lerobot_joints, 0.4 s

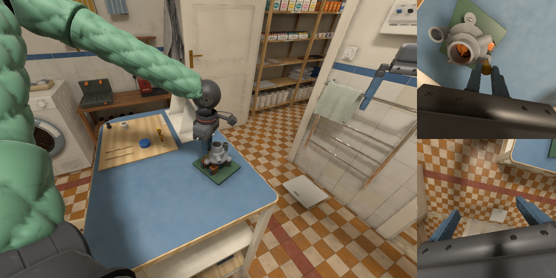R joints 111 50 -81 119 -66 105 -93, 598 -189 1215, 0 0 -100, 24 97 0, 110. L joints -37 132 34 133 108 -61 153, 564 252 982, 0 0 -100, -100 1 0, 20. Torso joints 597. Base. Head 26 36. Camera 140 39 1372, 73 35 -59, 44 -90 0
{"right_j1.pos": 110.9, "right_j2.pos": 50.5, "right_j3.pos": -80.8, "right_j4.pos": 119.3, "right_j5.pos": -65.6, "right_j6.pos": 104.9, "right_j7.pos": -92.9, "right_grip.pos": 100, "left_j1.pos": -37.4, "left_j2.pos": 132.1, "left_j3.pos": 34.1, "left_j4.pos": 132.7, "left_j5.pos": 107.7, "left_j6.pos": -60.6, "left_j7.pos": 152.9, "left_grip.pos": 18, "t1.pos": 597.1, "forward.pos": 0.0, "left.pos": 0.0, "turn_left.pos": 0.0, "pan.pos": 25.9, "tilt.pos": 35.6}

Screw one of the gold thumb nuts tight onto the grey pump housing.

{"right_j1.pos": 110.9, "right_j2.pos": 50.5, "right_j3.pos": -80.8, "right_j4.pos": 119.3, "right_j5.pos": -65.6, "right_j6.pos": 104.9, "right_j7.pos": -92.9, "right_grip.pos": 100, "left_j1.pos": -38.2, "left_j2.pos": 132.8, "left_j3.pos": 33.7, "left_j4.pos": 132.7, "left_j5.pos": 106.9, "left_j6.pos": -60.0, "left_j7.pos": 153.5, "left_grip.pos": 9, "t1.pos": 597.1, "forward.pos": -0.1, "left.pos": 0.0, "turn_left.pos": 0.0, "pan.pos": 25.9, "tilt.pos": 35.6}
